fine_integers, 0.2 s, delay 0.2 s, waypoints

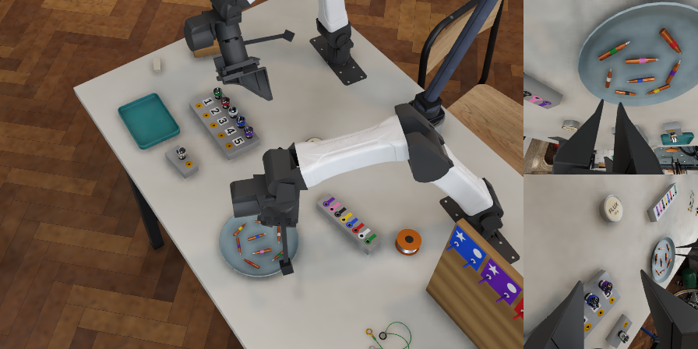R 337 -178 113, 3 64 -76, 14 75 64, 75. L 462 122 62, -17 -43 -89, 87 -49 7, 19. Camera 764 709 1162, -24 -53 -81, -89 45 -2
33719,-17797,11324,-2237,-29261,-10740,7500,46218,12247,6192,24224,13924,-5421,1946

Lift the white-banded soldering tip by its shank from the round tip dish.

33780,-17757,11264,-2257,-29258,-10740,7500,46240,12310,6146,24204,13939,-5403,1956
